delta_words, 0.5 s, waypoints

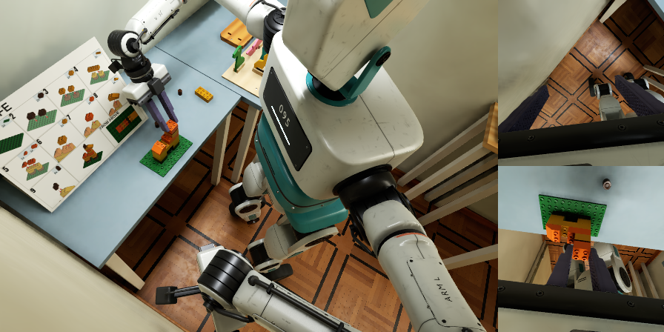R -120 797 559, 38 90 -23, 52 0 85, 30. L 38 692 62, 0 100 0, -33 0 94, 128. Base. Camera 927, 14 87 47, 99 -16 0

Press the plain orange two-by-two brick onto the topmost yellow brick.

R right 1 down 16 near 1 tipaway 1 tipleft 1 close 10 L right 0 B500500500
